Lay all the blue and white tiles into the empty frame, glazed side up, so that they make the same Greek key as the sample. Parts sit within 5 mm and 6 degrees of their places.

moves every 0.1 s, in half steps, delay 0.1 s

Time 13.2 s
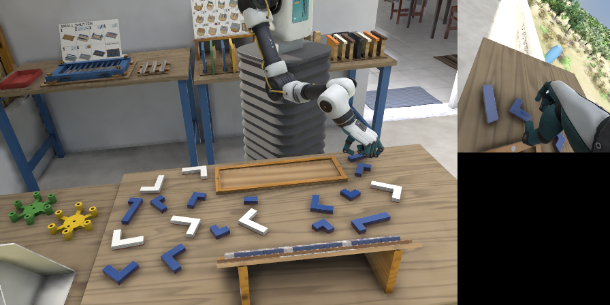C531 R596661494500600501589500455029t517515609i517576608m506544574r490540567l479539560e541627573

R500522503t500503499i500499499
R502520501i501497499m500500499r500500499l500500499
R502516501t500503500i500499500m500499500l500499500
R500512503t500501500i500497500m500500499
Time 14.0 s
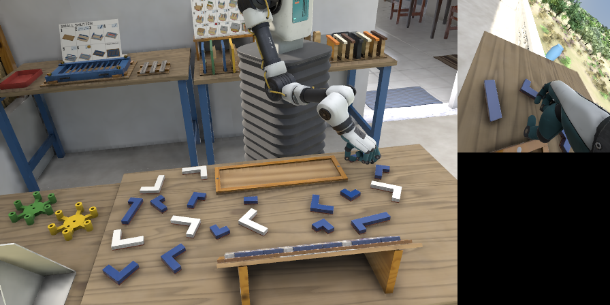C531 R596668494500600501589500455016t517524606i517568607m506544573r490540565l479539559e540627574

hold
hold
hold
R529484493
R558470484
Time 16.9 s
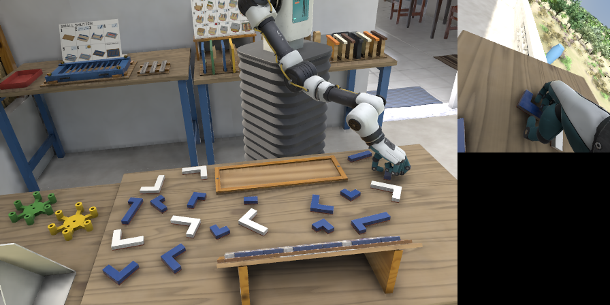C531 R617676487500600501589501454019t517523606i517571608m506544574r490540566l478539560e557615564

R500506503
R500506503
R502504501
R500506503
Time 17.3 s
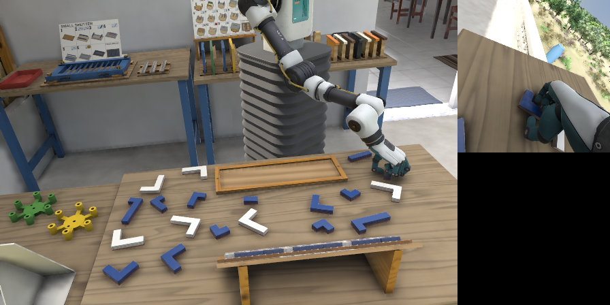C531 R617677487500600500589500454019t517523606i517571608m506544574r490540566l478539560e557615564

R500506503
R500506503
R502504501
R500504500
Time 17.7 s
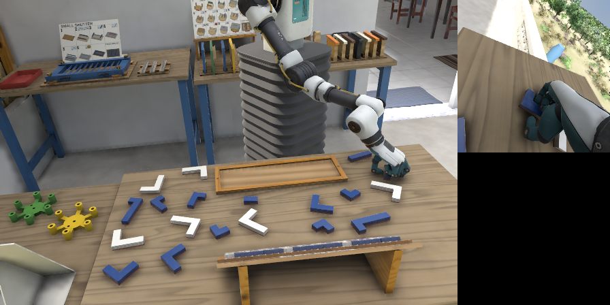C531 R617678487500600501589501454019t517523606i517571608m506544574r490540566l478539560e557615564

R500506500
hold
R500500503
hold
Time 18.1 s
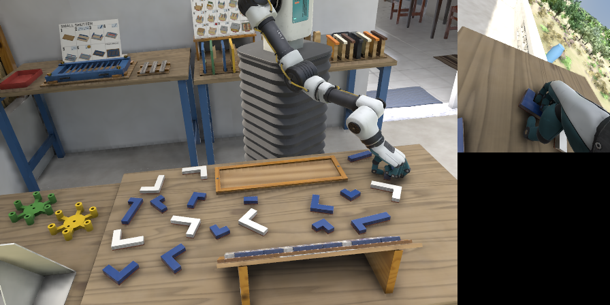C531 R617678487500600500589500454019t517523606i517571607m506544574r490540566l478539560e557615564

hold
hold
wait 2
R499492502
R499486502
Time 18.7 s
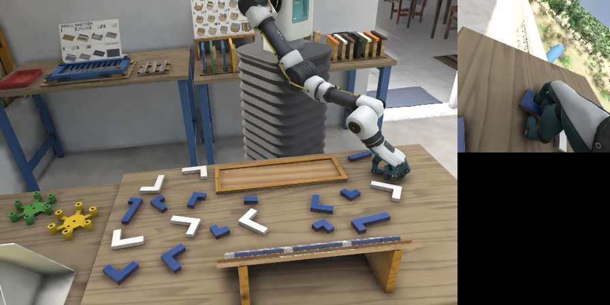C531 R617678487500600501589501454019t517523606i517571608m506544574r490540566l478539560e557615564

hold
R500498503
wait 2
R502500501t501505500i501495500
hold
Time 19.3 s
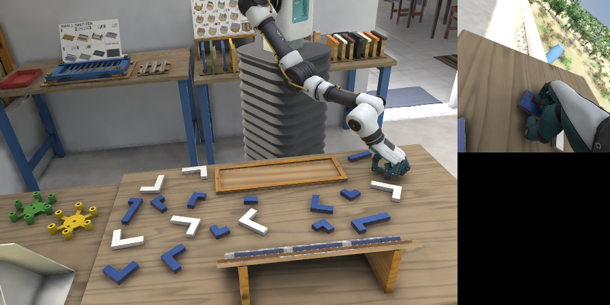C531 R617676487500600501589501454019t517523606i517571608m506544574r490540566l478539560e557615565

Ri500495500
Rt500502500i500495500
Ri501495500
Rt500502500i501495500
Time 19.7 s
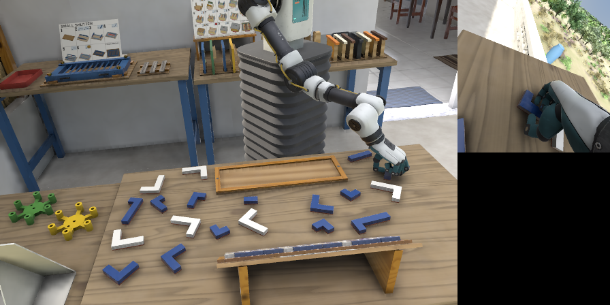C531 R617676487500600501589500454011t518528606i517565608m506544574r490540566l478539560e557615564

Rt500503500i500499500
Rt500501499i500498499
Rt500505497i501493496m500500497r500500498l501501498
Rt501509495i502489494r500500497
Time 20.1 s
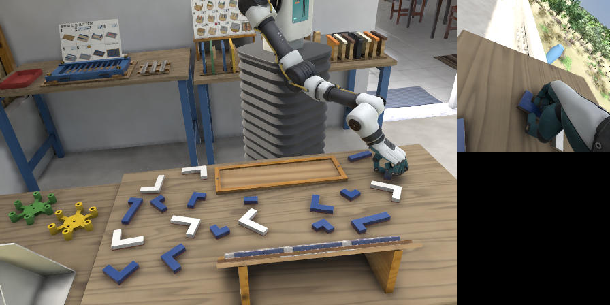C531 R617676487500600501589500454009t517529607i518563608m506544574r490540566l478539560e557615564

R500498503t501510496m500500497r500500497l501500497
R500480503t501511495i502488494m500500497r500500497l501500497
R500462500500504500500m500500497r500500497
R492454491500516500500m500500497r500500497l500500498
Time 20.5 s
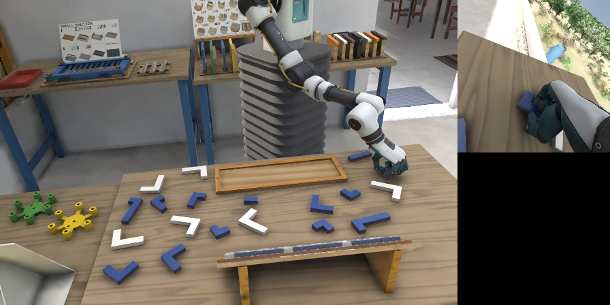C531 R617674487500600500589500454008t518530606i518562608m506544570r490540563l479539556e557616565

R482458482500532500500m500500497r500500497l500500498
R468472473500550500500
R459486468500566500500m500500497r500501497l500501498
R456492468500572500500
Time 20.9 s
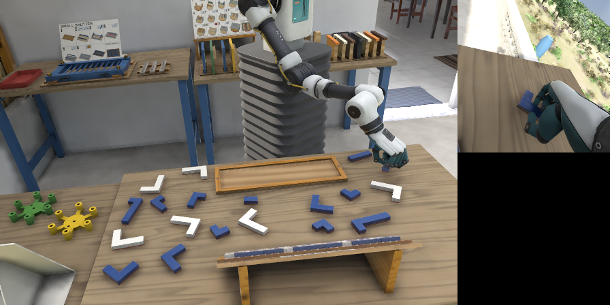C531 R613666483500600501576500435008t518530606i518562608m506544566r490540559l479540554e556617567

R458494475499572502500
R457496482499574502500m500501498r500501499l500501499
R459498489499574502500
R460500495499572502500
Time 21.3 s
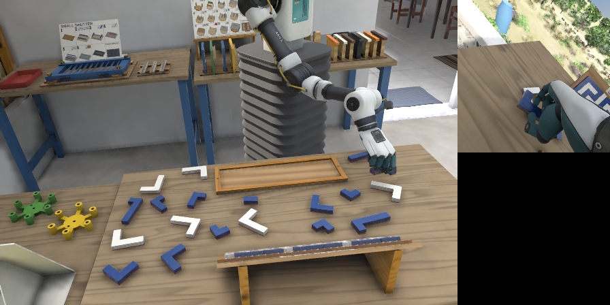C531 R603664477500600501532500405008t518530607i518562608m506544564r490541557l478541552e556619570

R459500499500572500500t500511495r499501499l500501499
R459500505500574500500
R461502512500574503500
R460504519500572503500
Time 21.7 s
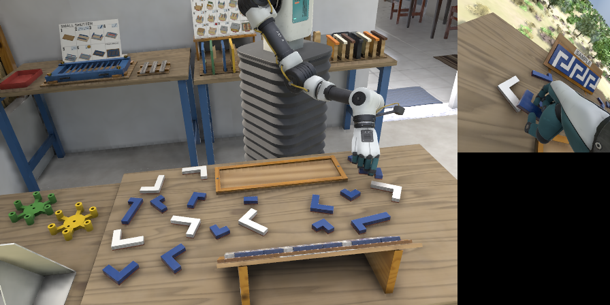C531 R594664477501600500478500402008t518530607i518562608m506545563r490542556l478542551e558618570

R461504524500574500500
R461504530500572500500
R460506537502572501500
R461508543502572501500
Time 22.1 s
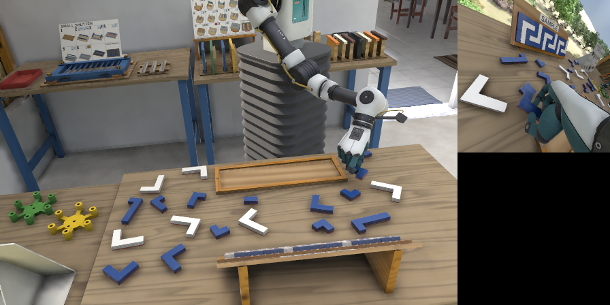C531 R585665481501600500431500428008t518530607i518562608m506545563r490542556l478542551e561615569

R461510548502572501500
R466512550502566501500
R471514546502558501500
R479518534503542500500
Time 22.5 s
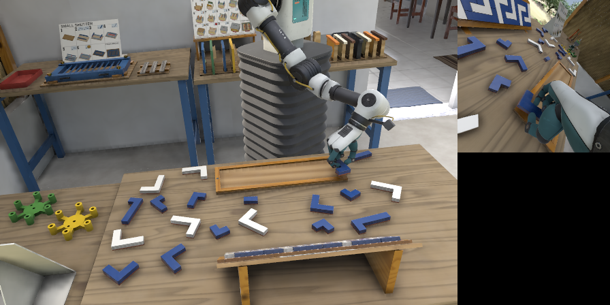C531 R577666491500600500404500472008t518530607i518562608m506545563r490542556l478542551e561614567

R488522524501524498500
R494514513500510500500
hold
hold
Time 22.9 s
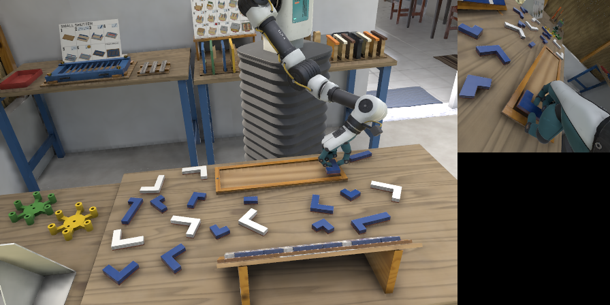C531 R574670496500600500400500493008t518530607i518562608m506545563r490542556l478542551e560615567

R502502501
hold
hold
hold
R502500501497498497500
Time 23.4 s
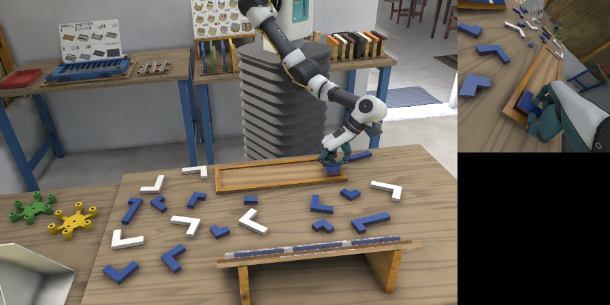C531 R574670496500600500400500493008t518530607i518562608m506545563r490542556l478542551e561615567

R500502503491496492500
R502502504489496491500
hold
R502502501
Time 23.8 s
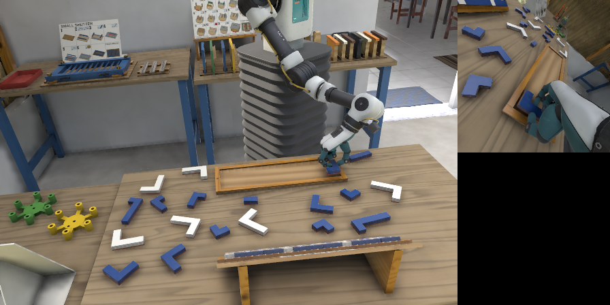C531 R574670496504600496401504491008t518530607i518562608m506545563r490542556l478542551e559618571

R500508500
R499510502
R499508502
R500510503
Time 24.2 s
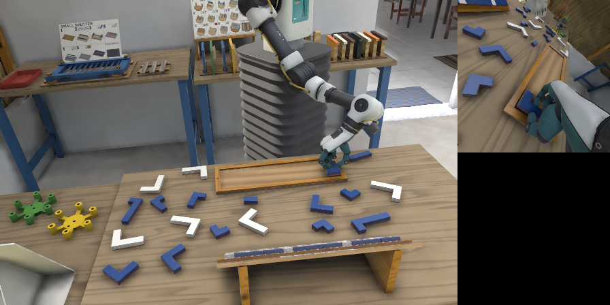C531 R574671496505600495401504491008t518530607i518562608m506545563r490542556l478542551e559618571

R502510501
R503508500
R504504498
R504502498
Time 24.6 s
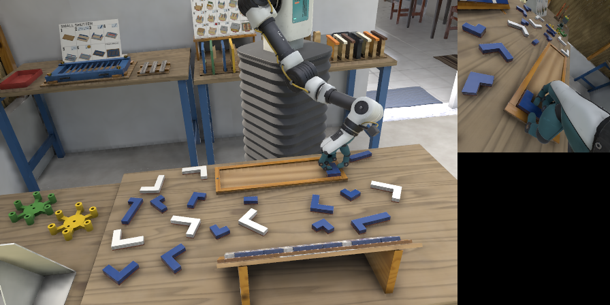C531 R575673496505600495401504491008t518530607i518562608m506545563r490542556l478542551e559618570

hold
R502502501
hold
hold
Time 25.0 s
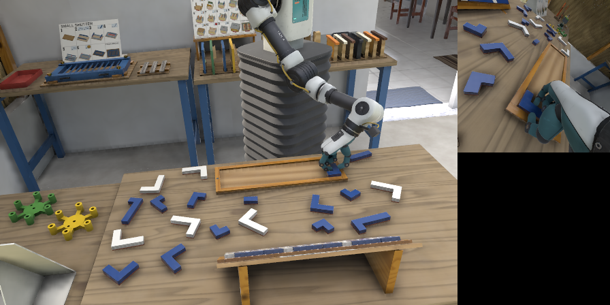C531 R575674495505600495401504491008t518530607i518562608m506545563r490542556l478542551e559617570

Rt499508496i502490495r500501500
Rt500503499i501496499
Rt500499500i500501500r500499500
Rt500496501i500503500r500499500
Rt500494501i499505500
Rt499495500i499506499m500499505r500500503l500498503
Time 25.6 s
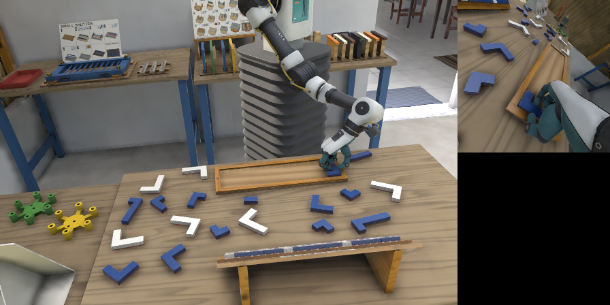C531 R575674495505600495401504491010t518529607i518563608m506545563r490542556l478542551e559617570

Rt499499499i499503500m500499506r500499504l501497505
Ri500501500m500500506r500499507l500499503
R499498502m500500506l501499505
R499486502m500500505r500500504
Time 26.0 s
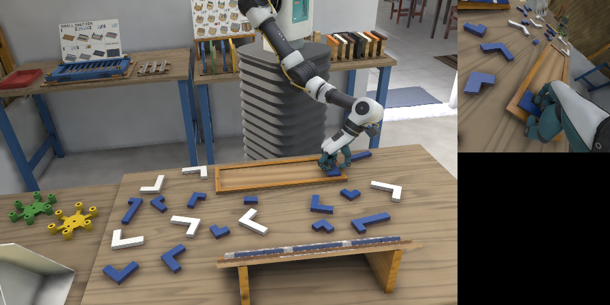C531 R575674495505600495401504491016t517525607i517569608m506544568r490540561l478540555e559617570

R496472499500496500500m500500504l501499504
R477464490500484500500r500500502
R447464479502470501500l500500501
R415476464502452501500
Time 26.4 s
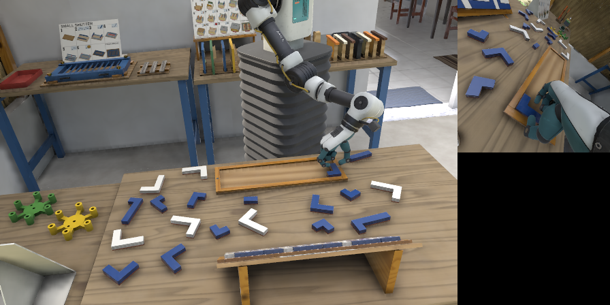C531 R573668494505600495401504485016t517525607i517569608m506544574r490540565l479539559e557619571

R391488452500438503500
R380494447502432504500
R381496448502430504500
R381498448499430504500
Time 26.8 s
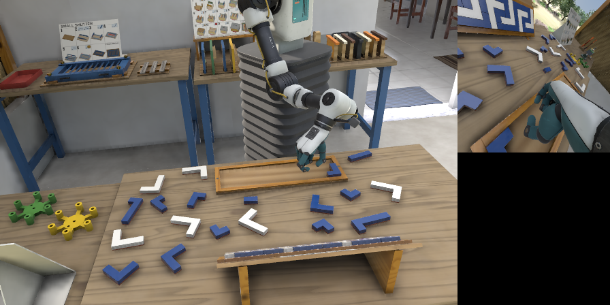C531 R551665485505600499416504446016t517525607i517569608m506544574r490540566l479539560e538627572

R381500448499430504500
R383502450499432504500
R383506450497432503500
R394508454499438502500
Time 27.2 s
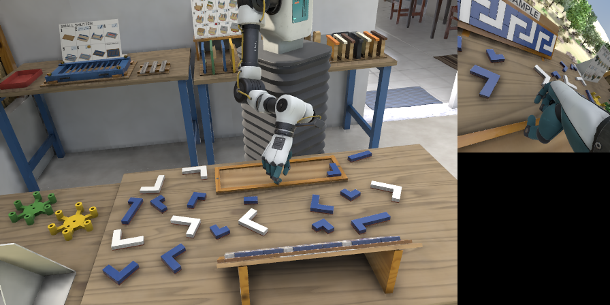C531 R528664475502600501448502414016t517525607i517569608m506544574r490540566l479539560e505627570

R408512460499446502500
R437518472499462502500
R459522483499478502500
R482516493
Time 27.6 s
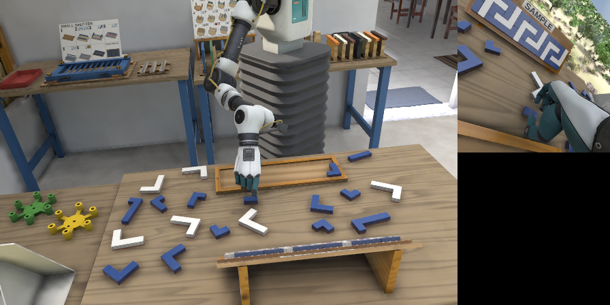C531 R505667465500600501492501400016t517525607i517569608m506544574r490540566l479539560e482616566

R496508499498498499500
hold
hold
R502510501
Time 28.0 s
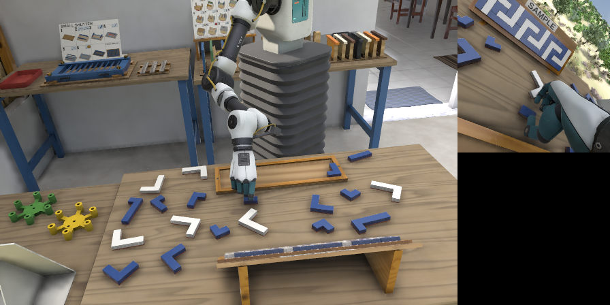C531 R503669464501600500497500400016t517525607i517569608m506544574r490540566l479539560e481615566

R502520501
R502526501
R502528501
R502524501
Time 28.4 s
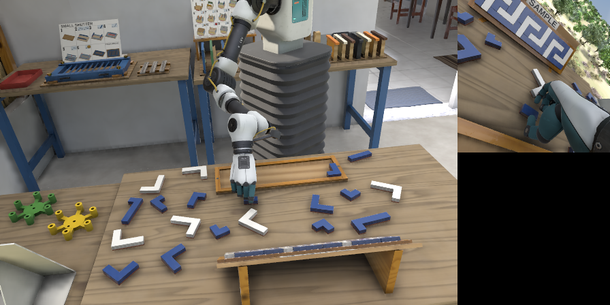C531 R503672464500600500497500400016t517525607i517569608m506544574r490540566l479539560e483617566

R502516501
R502508501
hold
hold
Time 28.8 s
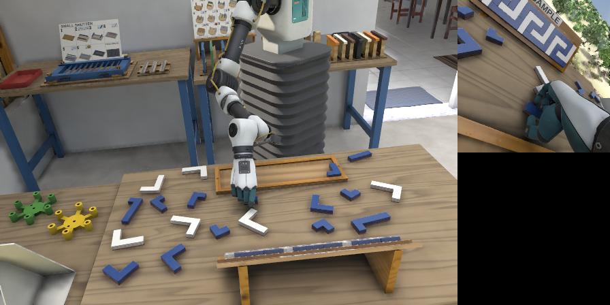C531 R503676464500600500496500400016t517525607i517568608m506544574r490540566l479539560e485618566

Rt500505500i500495500
hold
Ri501495500
Ri501495500
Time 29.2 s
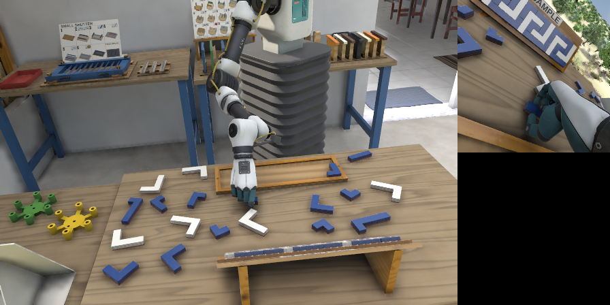C531 R503676464500600500496500400010t517529607i517564608m506544574r490540566l479539560e485618566

Rt500499499i500498499
Rt501503497i501494496m500500498r500500498l500501498
Rt501509496i501491495m500500497r500500497l501500497
Rt501510496i502491495m500500497r500500497l501500497
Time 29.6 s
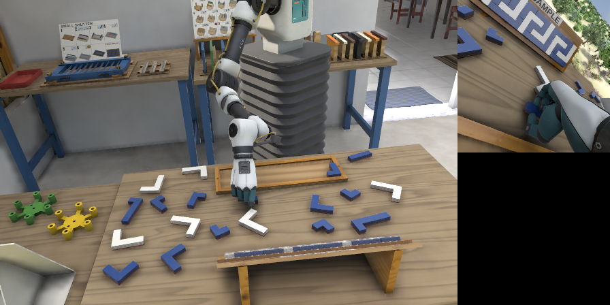C531 R503676464500600500496500400008t518529606i518562607m506544573r490540565l478539558e485618566

R502490501t501511495i502488495m500500497r500500497l501501497
R502470501t501511495m500500497r500500497l501500498
R511456509502492501500m500500497r500500497l500500498
R531454522502478501500m500500497r500500497l500500498
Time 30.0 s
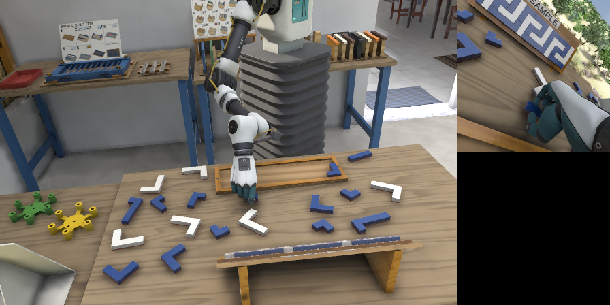C531 R503672464500600500497500400008t518530606i518562608m506544569r490540561l479540555e483617566

R560466538500460500500
R584480553500444500500m500500497r500501498l500501498
R599488563500434500500
R604492566501432498500m500500497r500501498l500501498
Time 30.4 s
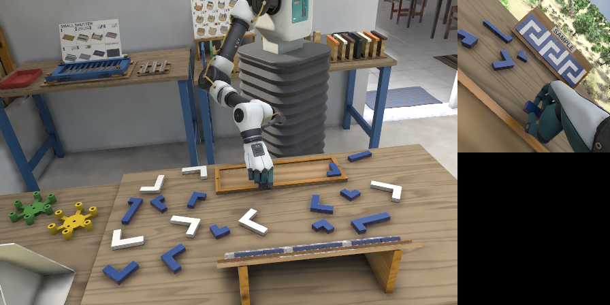C531 R514665471499600500524500403008t518530607i518562608m506544566r490540558l479540553e478615569

R604496566501432498500
R606498564501430498500
R604500566501430498500t500511495m500501499r499502499l500501500
R603502564501432498500
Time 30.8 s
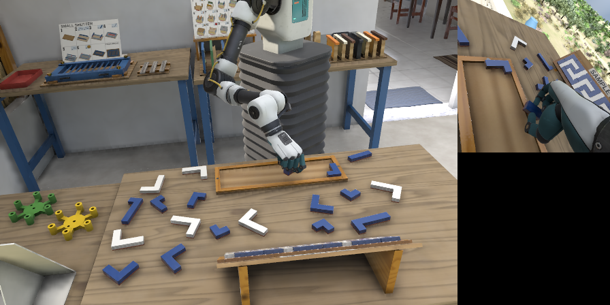C531 R539664486499600500573501431008t518530607i518562608m506544563r490541556l478541551e482619572

R604502566501430498500
R604504563501430498500
R598506560500434500500
R589508555500442500500
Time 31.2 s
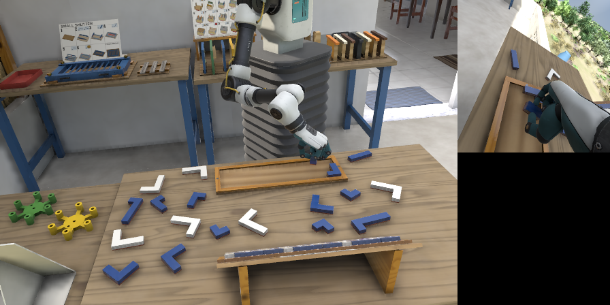C531 R558665498499600500595501470008t518530607i518562608m506545562r490543556l478542551e498626573

R570512544501454498500
R545516528501470498500
R524516515500484500500
hold
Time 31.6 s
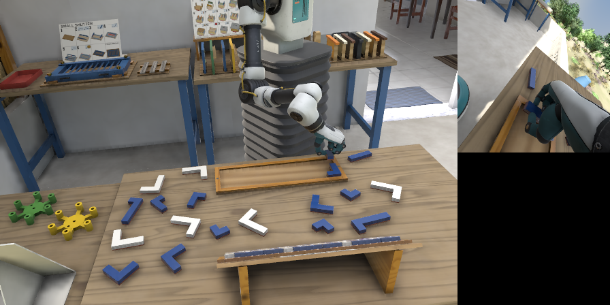C531 R574667508500600500600500506008t518530607i518562608m506545562r490543556l478542551e514630573

hold
R502500501
hold
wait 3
R502502501501498498500
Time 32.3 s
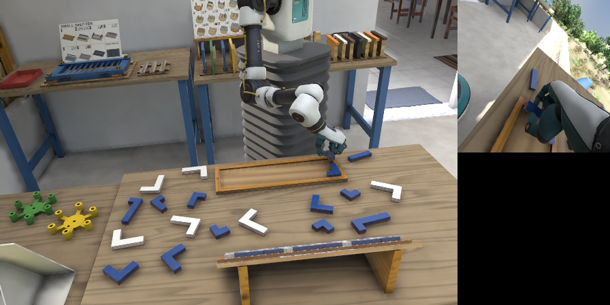C531 R574668508500600500600500507008t518530607i518562608m506545562r490543556l478542551e516630574

R502506501503492500500
R500508500503492500500
R502510501500496500500
R500510503
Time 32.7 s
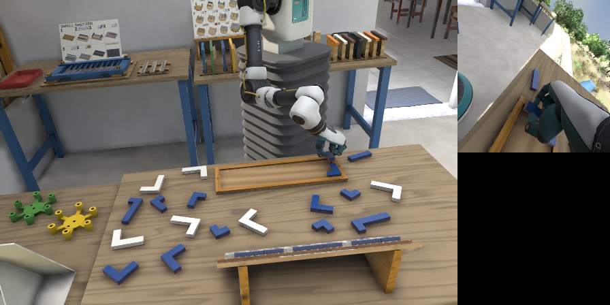C531 R574669508500600502599500510008t518530607i518562608m506545562r490543556l478542551e516629572

R500512503
R500510500
R501508498
R503506497
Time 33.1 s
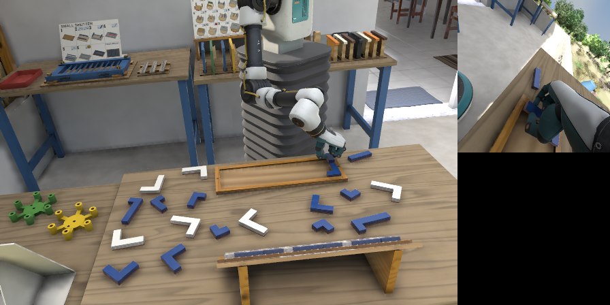C531 R574671508500600501599500511008t518530607i518562608m506545562r490543556l478542551e516630573

R501508498
R502510501
R500512503
R500512503
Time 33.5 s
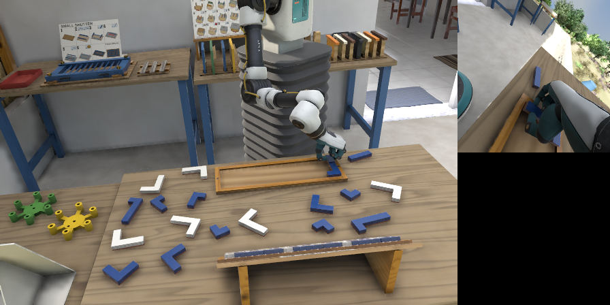C531 R574673508500600501599500511008t518530607i518562608m506545562r490543556l478542551e517629573

R502508501
hold
hold
hold
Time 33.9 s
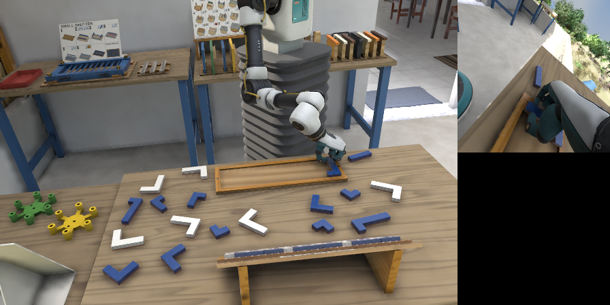C531 R574674508500600501599500511008t518530607i518562608m506545562r490543556l478542551e517630573

R502502501t500506498i501493497
Rt501500500i500499500
Rt500498500i500502500
Rt500495501i500504500
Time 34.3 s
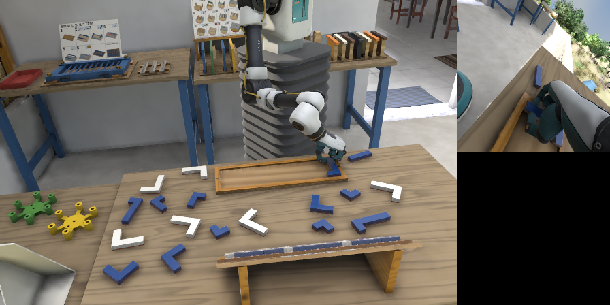C531 R574674508500600501599500511008t518530607i518562609m506545562r490543556l478542551e517630573

Rt499494500i499507499m500499503r500499502l500499501
Rt499496499i499505499m500499507r501497503l501498505
Rt499499499m500499508r500499505l500499503
Rt500501500i500499500m500500506r500499503l501498503
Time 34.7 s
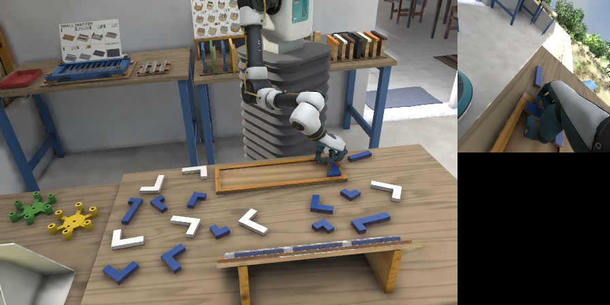C531 R574674508500600501599500511017t517524607i517569608m506544567r490541559l478540554e517630573

R502494501t500501500i500499500m500500505r500500502l501498503
R502484501r500500502
R500474500r500500502
R499468502m500500501r500500502l500500502
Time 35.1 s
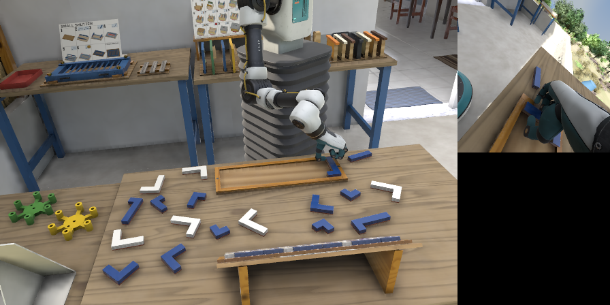C531 R574672508500600501599500511016t517525607i517568608m506544573r490541562l479538557e517630573

R500470503r500500502
R503478503r500500502
R502488501r500500502l500501501
hold
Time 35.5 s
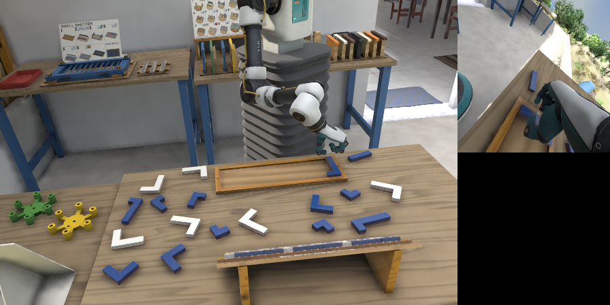C531 R574666508500600501599500511016t517525606i517568608m506543574r490540565l479538559e516629572

hold
hold
R502500501 B502499504
B507495516
B514489533
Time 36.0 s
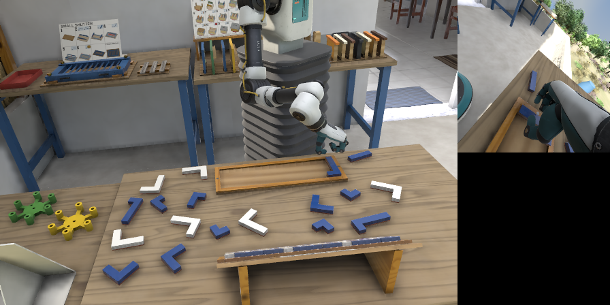C531 R575665508500600501599500511016t517525606i517568608m506543574r490541566l478539560e516629571

B521484549
B525481560
R503504497 B528480564
B528481564
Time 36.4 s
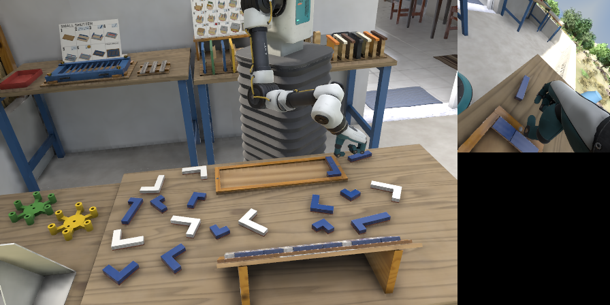C531 R591665501500600501597500525016t517525606i517568608m506543574r490541566l478539560e525629556

B525483559
B520485550
B514489534
B507495517
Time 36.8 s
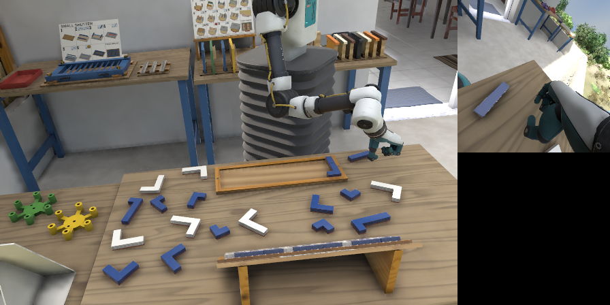C531 R612666496500600501592500540016t517525606i517568608m506543574r490541566l478539560e539629538

hold
hold
hold
hold
